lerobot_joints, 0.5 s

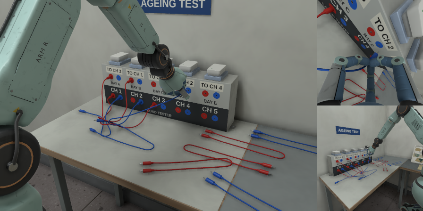R joints -2 21 108 -2 -3 62, 614 28 160, 68 3 -73, 40 -85 34, 1, tips 0 -9 133, 5 3 130, -8 7 133. Torso joints 218. Base. Camera -153 -468 546, 71 56 -43, 61 -79 -3
{"j1.pos": -2.3, "j2.pos": 21.1, "j3.pos": 108.5, "j4.pos": -2.4, "j5.pos": -2.8, "j6.pos": 62.0, "grip.pos": 0, "thumb_x.pos": 0.0, "thumb_y.pos": -8.9, "thumb_z.pos": 132.5, "index_x.pos": 5.2, "index_y.pos": 3.0, "index_z.pos": 129.9, "middle_x.pos": -7.6, "middle_y.pos": 6.5, "middle_z.pos": 132.9, "t1.pos": 217.9, "forward.pos": 0.0, "left.pos": 0.0, "turn_left.pos": 0.0}

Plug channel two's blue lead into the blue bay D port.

{"j1.pos": -3.0, "j2.pos": 22.0, "j3.pos": 107.2, "j4.pos": 7.4, "j5.pos": -2.9, "j6.pos": 52.5, "grip.pos": 0, "thumb_x.pos": 0.0, "thumb_y.pos": -0.1, "thumb_z.pos": 126.1, "index_x.pos": -2.2, "index_y.pos": -1.3, "index_z.pos": 124.2, "middle_x.pos": 3.8, "middle_y.pos": -1.9, "middle_z.pos": 123.0, "t1.pos": 217.9, "forward.pos": 0.0, "left.pos": 0.0, "turn_left.pos": 0.0}
